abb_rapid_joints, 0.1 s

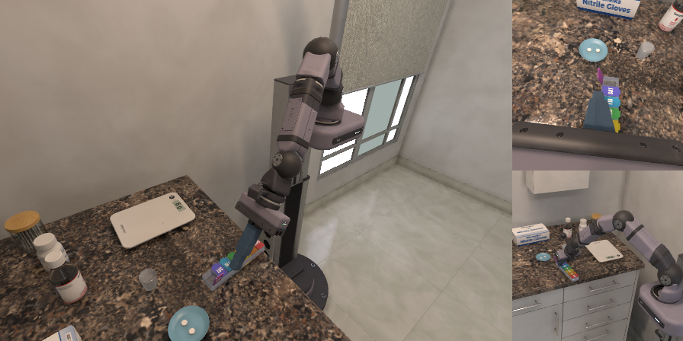R joints 61 51 87 -58 16 -104, 308 -579 54, 6 -58 -81, -100 -10 0, 0. Torso joints 912. Camera 675 -819 607, -66 53 -54, 61 79 2
MoveAbsJ [61.1,50.8,87.3,-57.6,15.8,-104.1], vmax, fine, tool0;
g_MoveTo 0.0;
Set_torso [912.4];

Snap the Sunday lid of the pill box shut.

MoveAbsJ [59.7,55.0,79.9,-55.0,17.8,-106.6], vmax, fine, tool0;
g_MoveTo 0.1;
